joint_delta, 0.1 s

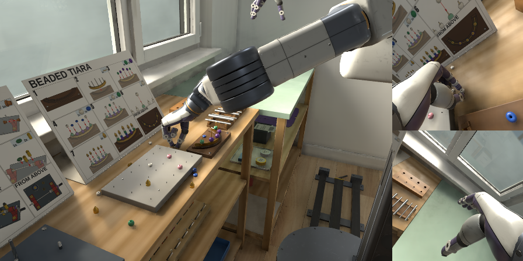R joints 117 78 -92 134 -99 83 -123, 431 -281 356, 0 0 -100, 100 0 0, 96, tips 15 -12 123, 21 106 124, 4 106 125, -13 107 122, -28 104 102. L joints 64 50 -95 104 24 -65 84, 559 243 15, 3 8 -100, -98 -17 -4, 0, tips 15 -37 124, 16 -57 125, 6 -44 68, -9 -41 61, -21 -40 55. Torso joints 706. Base. Camera 113 969 475, 41 -80 -44, -89 -45 -1

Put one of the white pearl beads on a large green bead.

R500500500500500501500500 L475546523508502599527500t501497498i501503500m500500500r500500500l500500500 B500500500
